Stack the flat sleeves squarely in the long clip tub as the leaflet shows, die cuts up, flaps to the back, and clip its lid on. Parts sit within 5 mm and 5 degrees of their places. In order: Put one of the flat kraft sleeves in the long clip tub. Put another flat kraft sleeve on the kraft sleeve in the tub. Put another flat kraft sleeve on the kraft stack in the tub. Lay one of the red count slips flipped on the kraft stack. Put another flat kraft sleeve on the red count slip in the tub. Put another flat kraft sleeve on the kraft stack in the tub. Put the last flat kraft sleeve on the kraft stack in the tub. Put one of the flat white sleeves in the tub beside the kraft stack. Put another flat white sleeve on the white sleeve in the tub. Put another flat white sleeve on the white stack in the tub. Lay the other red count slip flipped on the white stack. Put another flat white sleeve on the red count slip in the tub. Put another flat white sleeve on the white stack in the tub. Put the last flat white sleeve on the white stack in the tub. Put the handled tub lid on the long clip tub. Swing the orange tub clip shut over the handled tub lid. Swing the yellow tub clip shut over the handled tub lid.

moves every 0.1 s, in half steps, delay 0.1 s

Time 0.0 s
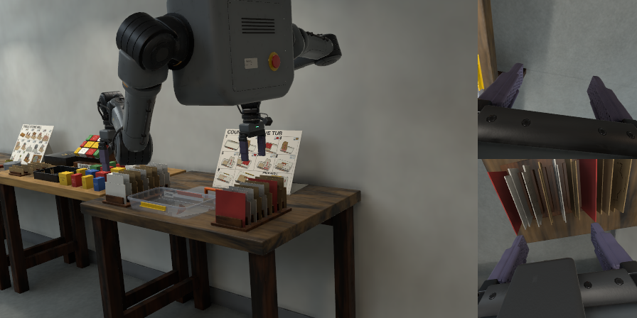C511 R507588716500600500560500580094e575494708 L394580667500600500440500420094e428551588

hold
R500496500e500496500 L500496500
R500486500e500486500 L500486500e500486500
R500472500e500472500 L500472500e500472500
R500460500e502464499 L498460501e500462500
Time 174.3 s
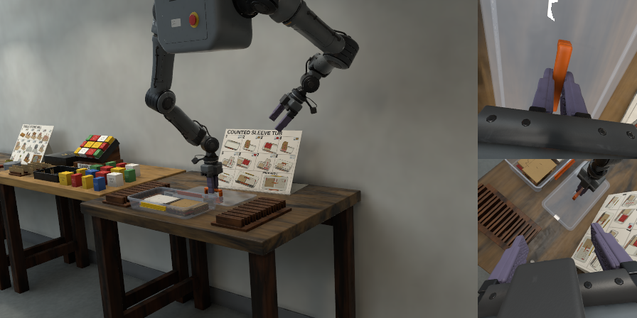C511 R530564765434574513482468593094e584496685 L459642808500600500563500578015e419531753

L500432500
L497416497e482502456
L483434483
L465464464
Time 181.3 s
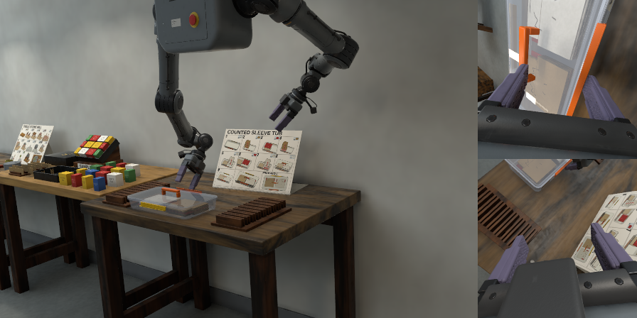C511 R530564765434574513482468593094e584496685 L430627781460577449547564560080e428533750

L496500495
hold
hold
L503488503
L507476508502500499500
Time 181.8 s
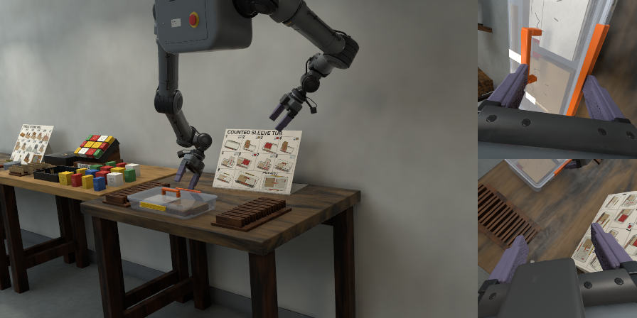C511 R530564765434574513482468593094e584496685 L430627781460577450548564560081e427533749

L503484503517500487500
L490496489532500476500
L472502470538500471500
L466502459540500468500
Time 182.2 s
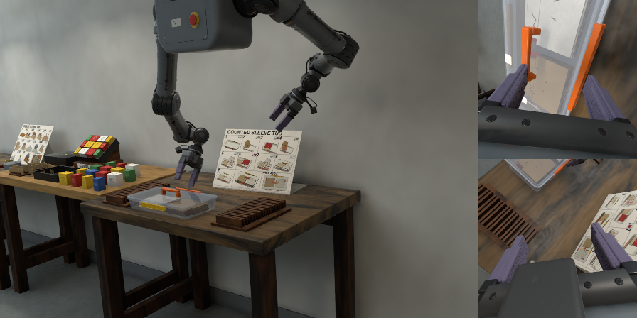C511 R530564765434574513482468593094e584496685 L429623781468586460553551568080e424534738

L464500454540500468500e344430406
L464500449539500467500e350408410
L468502448538502465500e376396418
L467500450541502466500
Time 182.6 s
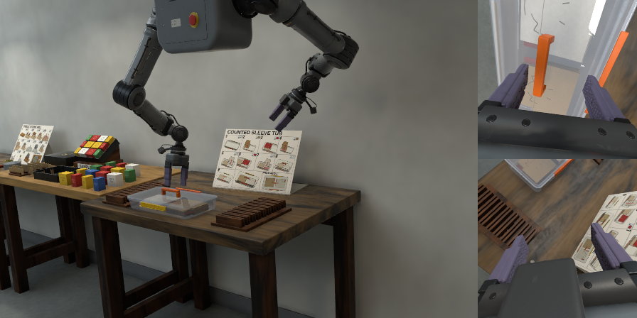C511 R530564765434574512482468593094e584497685 L422624771489599487561517578080e393520718

L465500451541500468500
L462500450541500468500
L462500454543500467500
L459502453541500468500
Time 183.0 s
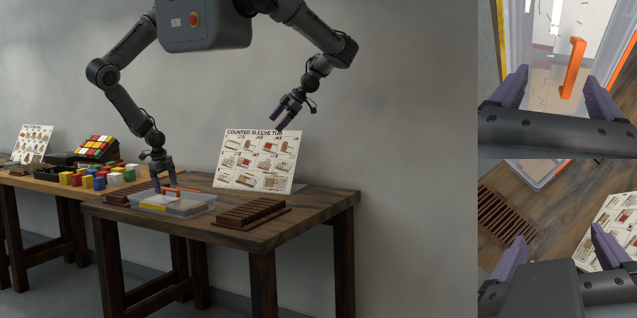C511 R530564765434574512482468593094e584496685 L414624760514598517561479577080e379501701

L459516453540500470500
L463532456538500471500
L475536467528500479500
L484530480517500487500
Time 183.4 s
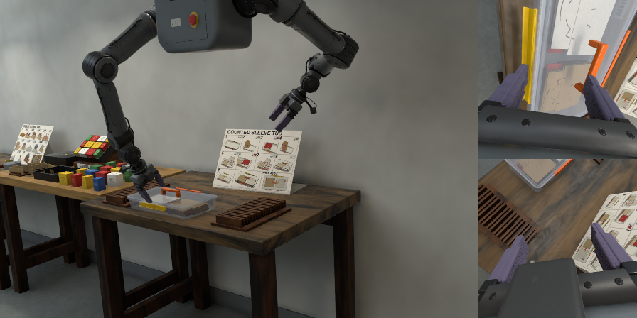C511 R530564765434574512482468593094e584496685 L406627750535583544551444565080e381498694

L493518492509500495500
hold
hold
hold
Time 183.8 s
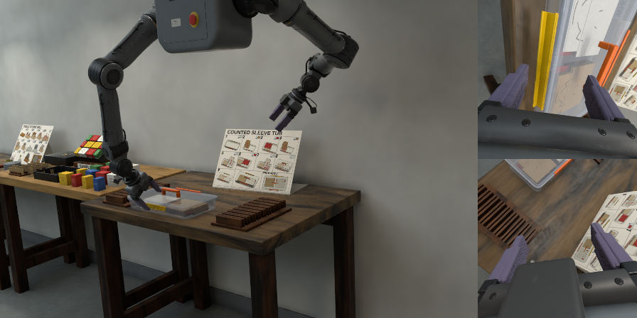C511 R530564765434574513482468593094e584496685 L403631748540577551548436560080e384502695

L504514505
L509526512499500498500
L516522522
L517510524
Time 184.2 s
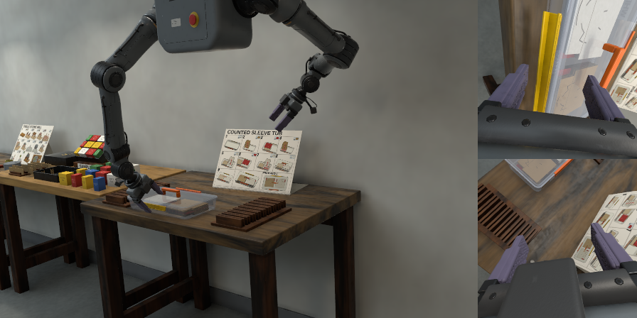C511 R530564765434574513482468593094e584496685 L405635750540576550547435560080e385505698

L513502519
L509498512
L501494502
L497486497
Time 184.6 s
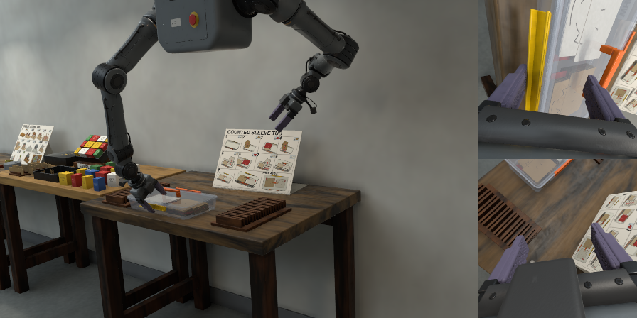C511 R530564765434574513482468593094e584496685 L407635753540577550547436560080e386507699

L495484493e496486484
L493484492e496488484
L496484495e495486487
L496482495e493484488
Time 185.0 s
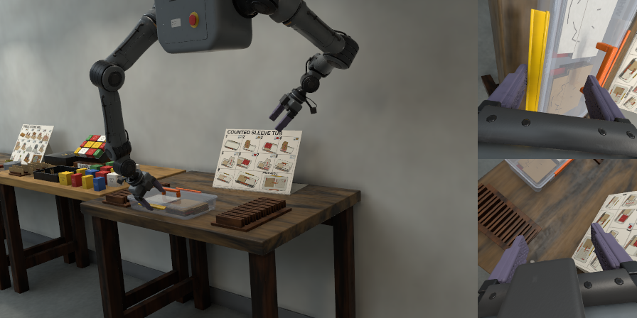C511 R530564765434574513482468593094e584496685 L406632751540577550548436560080e385504697

L500480500e494484489
L504480505e494486489
L507484508
L509488512
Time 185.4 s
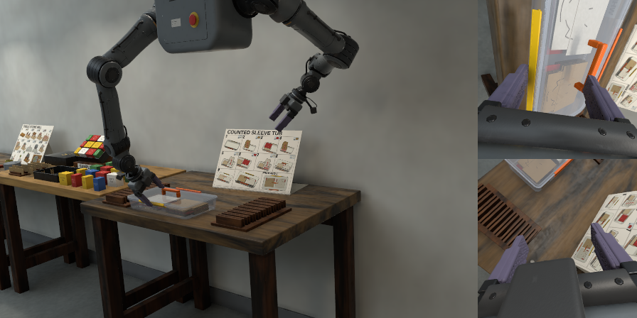C511 R530564765434574513482468593094e584496685 L406628751540577550547436560080e383501694

L508494510
L508498510
hold
hold
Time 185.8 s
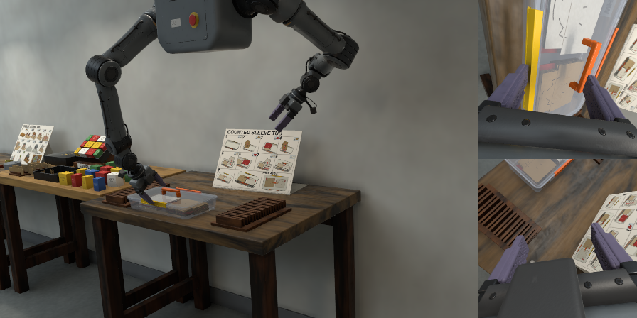C511 R529564765434574513482468593094e584496685 L407627753540577550548436561080e383500694

hold
L499490498
L485478488
L438464470
L396456455
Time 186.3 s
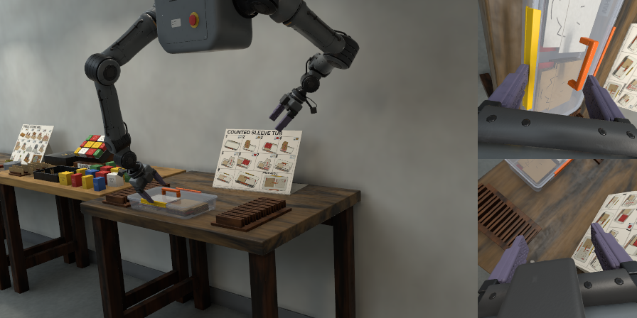C511 R530564765434574513483468593094e584496685 L406624752540577550547436560080e382498692

L405464462e486466486
L447478479e509490479
L483492489e510500488
Le503500497
